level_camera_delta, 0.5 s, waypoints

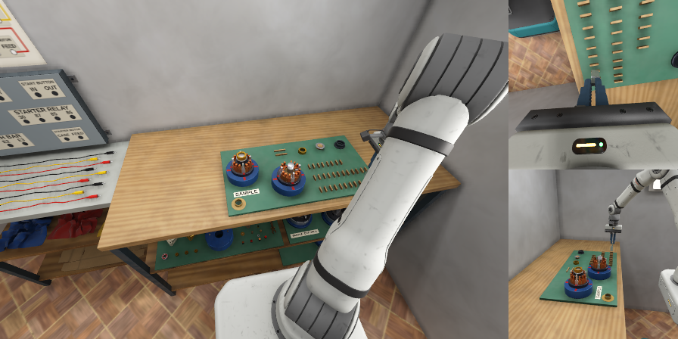R 432 561 516, 0 100 0, -11 0 99, 7. Base. Camera 680, 0 74 67, 100 0 0

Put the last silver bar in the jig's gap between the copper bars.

R440430510499582499494 B500500500
